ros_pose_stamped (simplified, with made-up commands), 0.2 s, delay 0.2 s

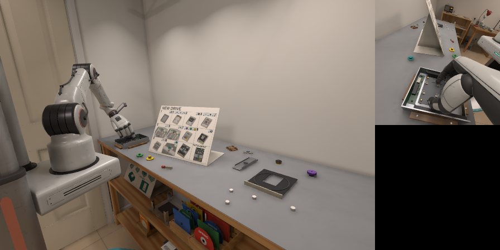R 596 301 43, 34 -13 -93, -40 -92 -2, 31, tips 21 30 177, 21 103 178, 9 62 103, -14 57 94, -30 56 85. Base. Camera -264 -755 419, 81 54 -23, 54 -84 -7
pose: {position: {x: 0.5961, y: 0.3007, z: 0.0426}, orientation: {x: 0.961, y: -0.204, z: 0.184, w: 0.031}}
gripper: {position: 0.0312}
thumb: {thumb_x: 0.0211, thumb_y: 0.0298, thumb_z: 0.1766}
index: {index_x: 0.0215, index_y: 0.1028, index_z: 0.1779}
middle: {middle_x: 0.0089, middle_y: 0.0617, middle_z: 0.1032}
ring: {ring_x: -0.0138, ring_y: 0.0569, ring_z: 0.0939}
little: {little_x: -0.0304, little_y: 0.0558, little_z: 0.0848}
base: {forward: 0.0000, left: 0.0000, turn_left: 0.000}

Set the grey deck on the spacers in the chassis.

pose: {position: {x: 0.5957, y: 0.3003, z: 0.0544}, orientation: {x: 0.961, y: -0.204, z: 0.184, w: 0.031}}
gripper: {position: 0.0297}
thumb: {thumb_x: 0.0211, thumb_y: 0.0309, thumb_z: 0.1766}
index: {index_x: 0.0215, index_y: 0.1019, index_z: 0.1783}
middle: {middle_x: 0.0087, middle_y: 0.0619, middle_z: 0.1045}
ring: {ring_x: -0.0138, ring_y: 0.0569, ring_z: 0.0941}
little: {little_x: -0.0301, little_y: 0.0558, little_z: 0.0849}
base: {forward: -0.0001, left: -0.0001, turn_left: 0.000}
